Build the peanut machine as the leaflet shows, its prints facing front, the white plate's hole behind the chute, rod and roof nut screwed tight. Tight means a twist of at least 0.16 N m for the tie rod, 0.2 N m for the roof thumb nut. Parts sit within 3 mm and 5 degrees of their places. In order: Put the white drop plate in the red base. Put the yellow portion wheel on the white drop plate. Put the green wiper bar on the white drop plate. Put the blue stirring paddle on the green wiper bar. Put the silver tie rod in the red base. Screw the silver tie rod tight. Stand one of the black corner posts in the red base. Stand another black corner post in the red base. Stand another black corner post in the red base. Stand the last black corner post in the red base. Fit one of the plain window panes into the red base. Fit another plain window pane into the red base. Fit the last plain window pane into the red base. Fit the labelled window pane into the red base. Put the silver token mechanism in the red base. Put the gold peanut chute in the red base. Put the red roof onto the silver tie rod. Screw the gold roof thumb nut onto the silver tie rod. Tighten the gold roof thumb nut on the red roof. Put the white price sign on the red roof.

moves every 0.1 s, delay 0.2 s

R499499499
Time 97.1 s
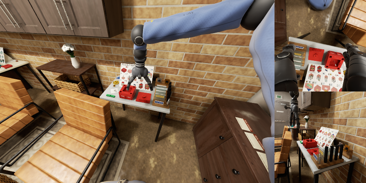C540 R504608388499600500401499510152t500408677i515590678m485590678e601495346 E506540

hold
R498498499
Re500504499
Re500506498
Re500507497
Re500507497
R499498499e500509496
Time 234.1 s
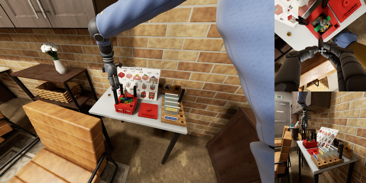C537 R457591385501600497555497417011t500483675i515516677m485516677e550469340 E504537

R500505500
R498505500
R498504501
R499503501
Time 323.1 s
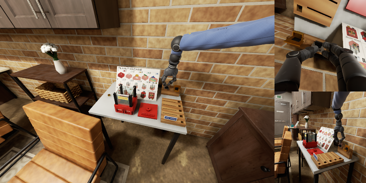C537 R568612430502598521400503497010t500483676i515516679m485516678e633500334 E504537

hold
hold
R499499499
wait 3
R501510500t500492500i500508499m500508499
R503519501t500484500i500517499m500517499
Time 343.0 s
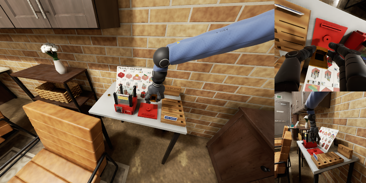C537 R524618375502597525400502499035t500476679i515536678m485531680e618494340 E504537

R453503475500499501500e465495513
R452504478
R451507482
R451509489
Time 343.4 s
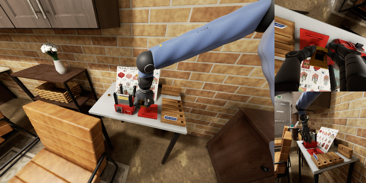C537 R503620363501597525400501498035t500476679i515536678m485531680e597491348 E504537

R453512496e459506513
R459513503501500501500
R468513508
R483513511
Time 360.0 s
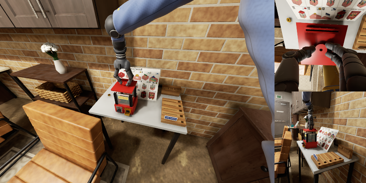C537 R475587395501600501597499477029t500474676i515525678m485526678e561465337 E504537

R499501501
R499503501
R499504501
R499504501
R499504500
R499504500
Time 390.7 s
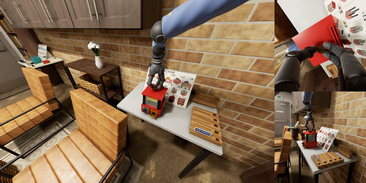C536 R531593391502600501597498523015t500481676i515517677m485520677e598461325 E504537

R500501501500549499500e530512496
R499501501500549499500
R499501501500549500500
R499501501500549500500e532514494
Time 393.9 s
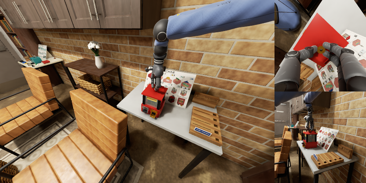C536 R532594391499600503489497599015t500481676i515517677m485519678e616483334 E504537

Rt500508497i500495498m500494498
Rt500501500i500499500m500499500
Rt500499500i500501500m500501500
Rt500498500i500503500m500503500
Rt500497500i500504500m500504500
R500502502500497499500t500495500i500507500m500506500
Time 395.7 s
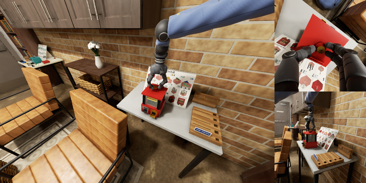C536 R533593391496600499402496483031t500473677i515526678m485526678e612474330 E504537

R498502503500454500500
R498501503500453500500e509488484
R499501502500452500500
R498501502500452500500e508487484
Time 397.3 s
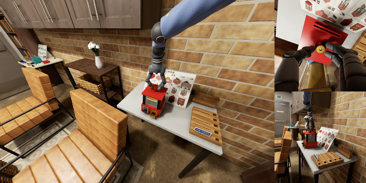C536 R532593392503600500599497511031t500473677i515526678m485526678e586451319 E504537

R501501501499453500500
R501502501500453501500e518492483
R500501501500454501500e525496485
R501501501500467500500
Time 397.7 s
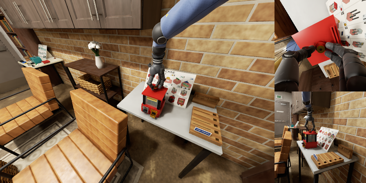C536 R532593392502600502573497569031t500473677i515526678m485526678e582447316 E504537

R500502502500485500500
hold
hold
Rt500501500
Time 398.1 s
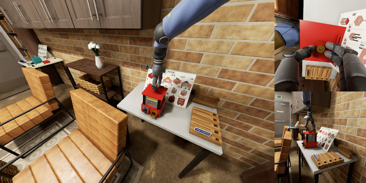C536 R532593392501600503540497592031t500473677i515526678m485526678e583447315 E504537

Rt500510500i500491500m500491500e526501492
R498501502t500511500i500489500m500489500e530504494
Rt500502500i500499500m500499500e530505494
R499502503500501500500t500504498i500498499m500498499e530506493
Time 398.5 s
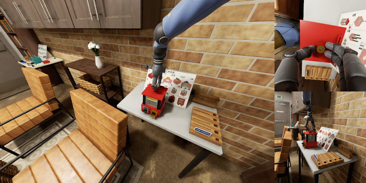C536 R532593392501600503540497591018t500479677i515520678m485520678e585448317 E504537

R499502502500506500500t500510495i500495497m500494497e535509496
R499502502500512500500t500514495i500491497m500491497e540514499
R499501503500519500500t500512495e540516500
R499501503499525499500t500513495i500492498m500491497
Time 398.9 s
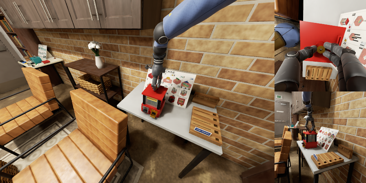C536 R532593392501600503546497589016t500480676i515519677m485519678e592453320 E504537

R499501503499532499500
R499501503500539499500
R499501503501544499500
R499501503500547499500
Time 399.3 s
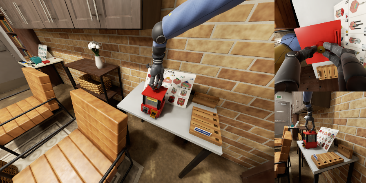C536 R532594392502600501583497555015t500481676i515518677m485519677e596458324 E504537

R500501503500549500500e530511496
R500501503500549500500
R500501502500549499500
R500501502500549499500e530512495
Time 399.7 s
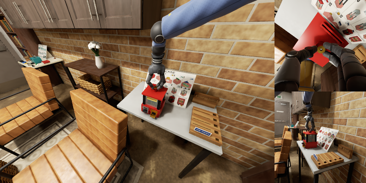C536 R532594392502600500600498494015t500481676i515518677m485519677e600464327 E504537

R500501502500548499500
R500501502500548500500
R500501502500549500500e533514493
R500501501500549499500
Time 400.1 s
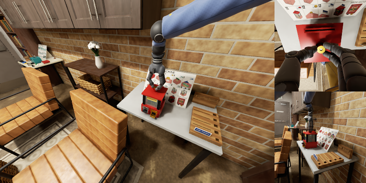C536 R532594392502600498570497428015t500481676i515518677m485519677e605470330 E504537

R500501501499549499500
R500501501499549500500e534514492
R500501501500548500500
R500501500500548499500
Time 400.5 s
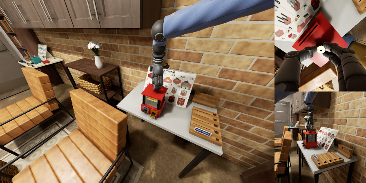C536 R532593392499600497492497400015t500481676i515518677m485519677e609475332 E504537

R499501501500547499500e532513490
R499501501500546500500
R499501500500546500500e532513489
R499501500499547500500
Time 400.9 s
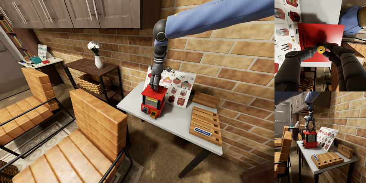C536 R532593392498600498428497430015t500481676i515518677m485519677e614481333 E504537

R499501501499547499500
R498501501500546499500e528511489
R498501500500546500500
R498501501500547500500e528511489
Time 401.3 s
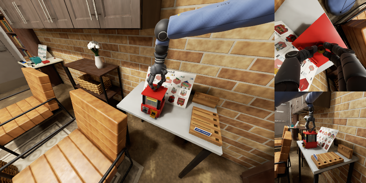C536 R532594391497600500400497495015t500481676i515518677m485519677e617485334 E504537

R499501501500547500500
R498501501500547499500e525510490
R498501502500545499500e520501487
R498501502500543500500e513481478
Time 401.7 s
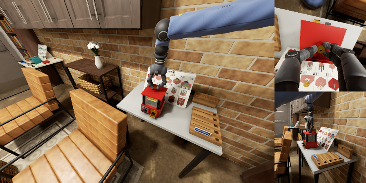C536 R532594391497600502416497554015t500481676i515518677m485519677e619489336 E504537

R498501502500539500500e513480477
R499501502500533500500
R499501502500526500500e523504488
R500501503500519500500
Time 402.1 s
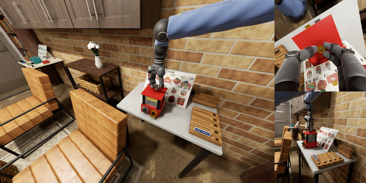C536 R532593391499600503469497595015t500481676i515518677m485519677e616483334 E504537

R500501502500513500500
hold
hold
Rt500510496i500494497m500492497
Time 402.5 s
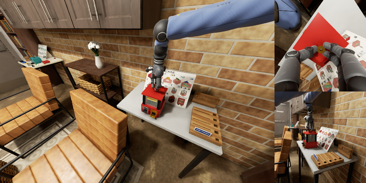C536 R532594391499600503489497599015t500481676i515518677m485519677e616484334 E504537

R500501502500500500500t500504499i500497499m500497499
Rt500499500i500501500m500501500
Rt500498500i500502500m500502500
Rt500497500i500503500m500503500
R499502502499497499500t500497500i500504500m500504500
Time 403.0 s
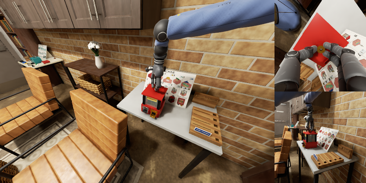C536 R532594391499600503489497599019t500479677i515520677m485520678e617484334 E504537

R499502502499480499500t500495500i500505500m500504500e520497485
R500501502500462500500m500504501
R500501501500455500500e523495481
R499501502500454500500
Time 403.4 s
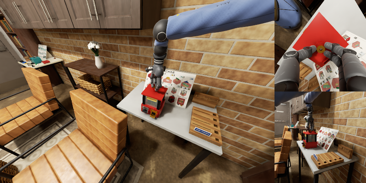C536 R532594391499600503469497595027t500474677i515524677m485524678e616482333 E504537

R499501503500453500500i500501501m500501500e519494482
R500502503499453500500
R500501503499454500500e518493483
R499501503500454501500
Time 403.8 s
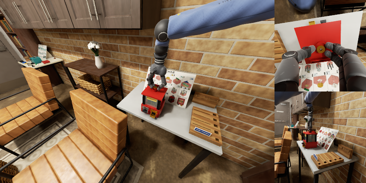C536 R532593391498600502414497551030t500473677i515526678m485526678e614479332 E504537

R500501503500454501500e516492483
R500502503500453500500
R499501503500453500500e511490484
R498501503500454500500
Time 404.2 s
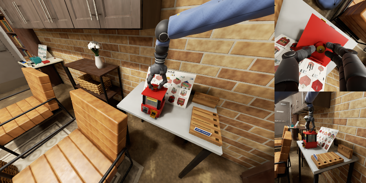C536 R533594392497600499402497483031t500473677i515526678m485526678e611474330 E504537

R498501502500454500500e510489484
R498501502500453500500
R499501502500452500500e508487484
R499502502500452500500
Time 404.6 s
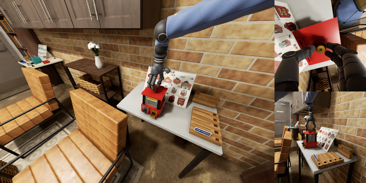C536 R532593392498600498445497417031t500473677i515526678m485526678e606469328 E504537

R499501502500452500500e506486483
R499502502500452500500
R498501501500451500500e506485482
R498501501500451500500
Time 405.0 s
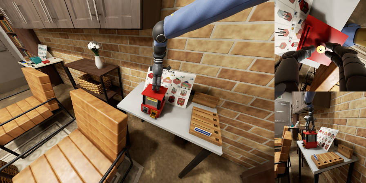C536 R532594392500600497515497401031t500473677i515526678m485526678e599463326 E504537

R499501501500452500500e506485481
R499501501499452500500
R499501501499451500500e506485480
R499501501500450501500
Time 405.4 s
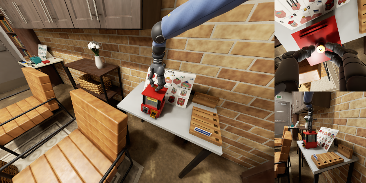C536 R532594392503600498578497438031t500473677i515526678m485526678e592457323 E504537

R499501501500449501500e507484478
R500502501500449500500
R500501501500450500500
R500501501500452501500e509486479
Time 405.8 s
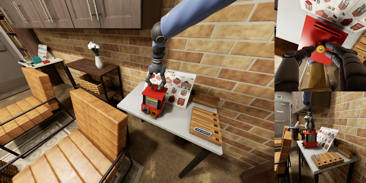C536 R532593392503600500599497511031t500473677i515526678m485526678e585451319 E504537

R501501501500453501500
R501501501500453500500e517493484
R500501501500454500500e524498487
R500502502500466500500
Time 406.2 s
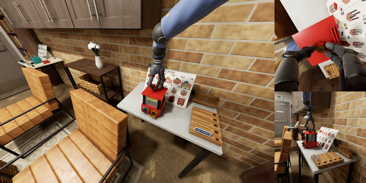C536 R532593392502600502573497569031t500473677i515526678m485526678e582447316 E504537

R500502502500485500500
hold
hold
Rt500505500i500494500m500494500e527502492
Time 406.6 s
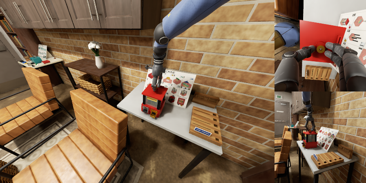C536 R532593392501600503540497592031t500473677i515526678m485526678e582447315 E504537

Rt500508500i500492500m500492500e531505494
Rt500504499i500496499m500497499e530505494
R499502502499501500500t500502500i500497500m500497500e530505494
R499502502499506500500i500499500m500495500e534509496
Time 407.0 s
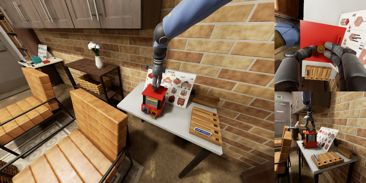C536 R532593391501600503540497591019t500478677i515521678m485520678e586449317 E504537

R499502502500512500500t500499500m500496500e540514498
R499502502500518499500t500502499i500498499m500499499e545521502
R498502502500525499500t500508498i500494498m500496498e546525505
R498502503500532500500t500513496i500491497m500492497
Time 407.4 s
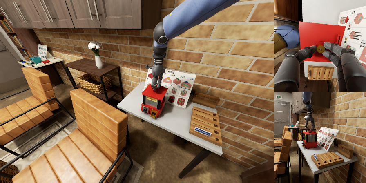C536 R532593392501600503552497585019t500478677i515520678m485519678e595456322 E504537

R498501503500538500500t500513495i500490497m500491497
R498501503500544499500t500514495m500491497
R498501503500547499500i500491497
R499501503500548499500t500513495
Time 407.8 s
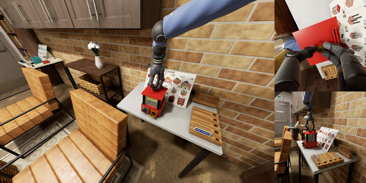C536 R531593391502600501588498548015t500480676i515518678m485517677e600463326 E504537

R500502503500549499500e528511496
R500501503500549500500
R500501503500549500500e530512494
R500502503499549499500
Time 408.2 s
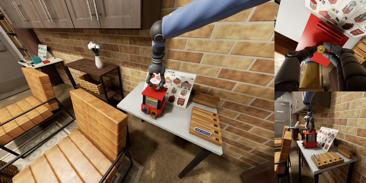C536 R532594392503600500597497476015t500480676i515518678m485517678e604469330 E504537

R500501502499549499500
R500501502500548499500e532513493
R501501502500548499500
R501501501500549499500e532513491
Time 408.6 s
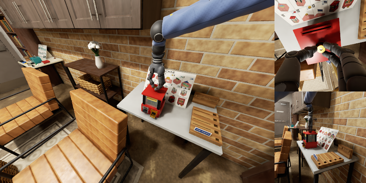C536 R532594392501600497555497416015t500480676i515518678m485517678e607474332 E504537

R500501501500548500500
R500501501500547500500e533513490
R500501501500547499500
R500502500500547499500
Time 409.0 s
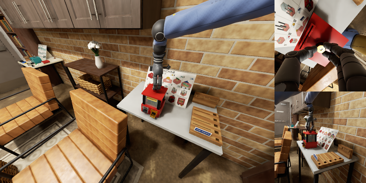C536 R532593392499600497476497403015t500480676i515518678m485517678e612480334 E504537

R500501500500546500500e532513489
R500501500500546500500
R499502500499546500500e529512489
R499502500499546500500
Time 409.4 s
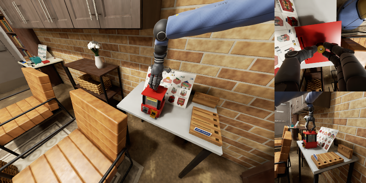C536 R532594392497600499423497436015t500480676i515518678m485517678e616485335 E504537

R499501500500547499500
R499502500500547499500e527511489
R498502500500546500500
R498502500500546500500
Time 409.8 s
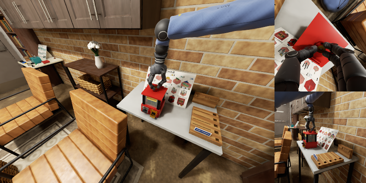C536 R532594391497600500400497502015t500480676i515518678m485517678e618489336 E504537

R498502501500547499500e524510490
R498502501499546499500e519500487
R497502501500543500500e513482479
R498502501500539500500e507468473
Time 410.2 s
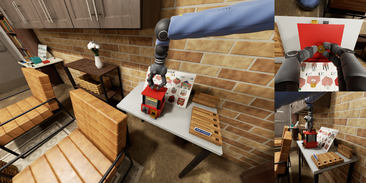C536 R532594391498600502426497567015t500480676i515518678m485517678e619491336 E504537

R498502501500534500500e510477477
R498502501500528500500
R499502502500520500500
R499502503499513500500e522503488
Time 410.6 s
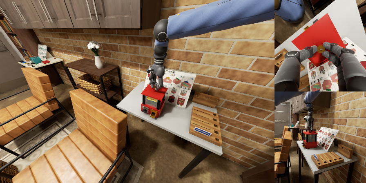C536 R532594391499600503473497596015t500480676i515517678m485517678e615481333 E504537

R499502502499506500500
hold
hold
Rt500509496i500495498m500495498
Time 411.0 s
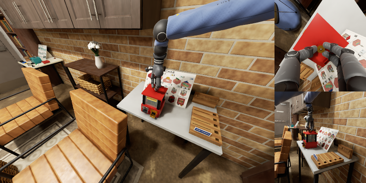C536 R532594391499600503489497599015t500480676i515517677m485517677e615481333 E504537

R499502502500501500500t500502500i500499500m500499500
Rt500499500i500501500m500501500
Rt500498500i500502500m500502500
Rt500497500i500504500m500504500
R499502502500496499500t500495500i500506500m500507500
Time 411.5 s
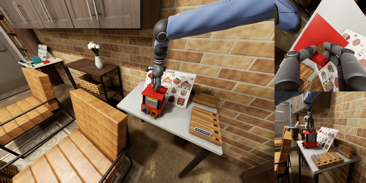C536 R532594391499600503490497599018t500478677i515519678m485518677e615481333 E504537

R499502502500480500500t500495500i500508501m500508501
R500501502499462500500t500497500i500507501m500507501e522496483
R501501501499454500500i500503501m500503501
R499501502500453500500e520494482
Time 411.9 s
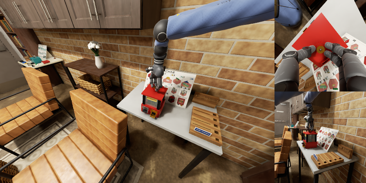C536 R532594391499600503460497592031t500473677i515526678m485526678e615480332 E504537

R500502502500453500500i500499500m500499500
R500501502500453500500e518493482
R500501502500454500500
R499501503500454500500e516492483
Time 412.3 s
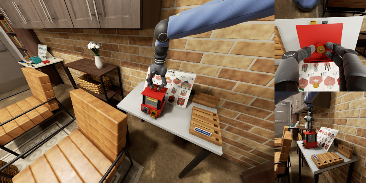C536 R532594391497600501406497534031t500472677i515526678m485526678e613476330 E504537

R499501503499453500500e513490483
R499501503499453500500
R499502503500454500500e513490484
R499501503500453501500
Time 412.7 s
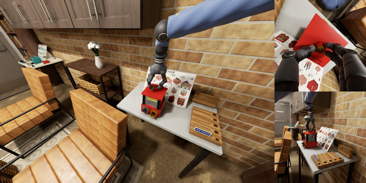C536 R532594391497600499407497464031t500472677i515526678m485526678e609472329 E504537

R500501502500453500500e510488483
R499502502500454500500
R498501502500453500500e507487483
R499501502500452500500
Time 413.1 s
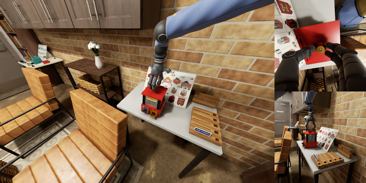C536 R532594392498600497445497416031t500472677i515526678m485526678e604467327 E504537

R498501502500452500500e505486483
R499501502500452500500
R499501502500451500500e504485482
R499502502500451500500
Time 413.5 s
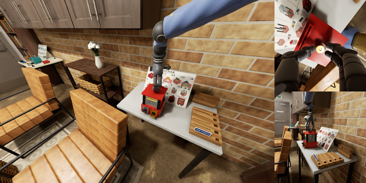C536 R532593392501600497516497401031t500472677i515526678m485526678e597461325 E504537

R499501501500451500500e504484481
R499502501499451500500
R499501501499451501500e504485480
R499502501500451501500
